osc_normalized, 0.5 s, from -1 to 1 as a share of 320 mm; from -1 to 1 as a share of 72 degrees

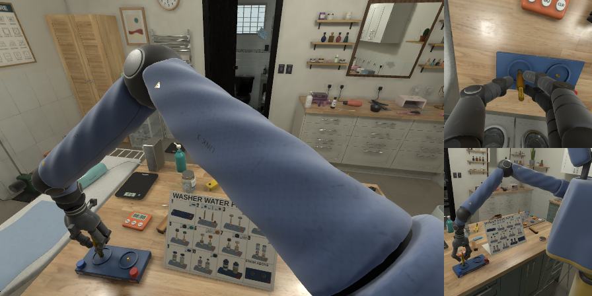R 717 321 108, 0 0 -100, -34 -94 0, 17, tips 0 -20 177, 15 19 178, -15 19 178. Base. Camera 145 -23 804, 83 -22 -51, -25 -97 0

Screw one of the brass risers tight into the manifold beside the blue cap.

[-0.010, -0.001, 0.001, 0.005, -0.006, 0.642, 0.77, 0.000, 0.000, 0.000, 0.000, 0.000, 0.000, 0.000, 0.000, 0.000, 0.000, 0.000, 0.000]
